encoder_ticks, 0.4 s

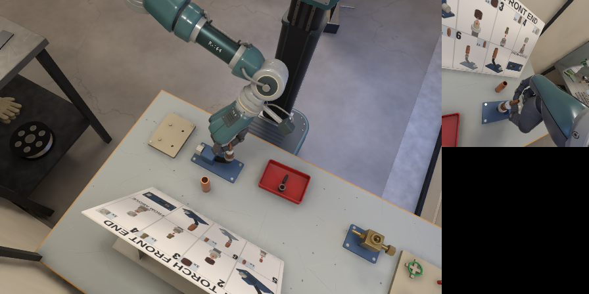R joints 94 15 -109 106 58 -93 127, 511 29 153, 0 1 -100, 85 -53 0, 0, tips 17 34 106, 20 54 108, 7 45 63, -10 42 56, -22 42 51. Torso joints 781. Camera 801 180 863, -36 -21 -91, -50 86 -1
3120,2217,810,3252,2711,993,3493,0,17,34,106,20,54,108,7,45,63,-10,42,56,-22,42,51,781

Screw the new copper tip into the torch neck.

3079,2151,853,3137,2813,854,3679,0,20,42,102,21,47,104,7,45,63,-10,43,55,-22,42,51,783
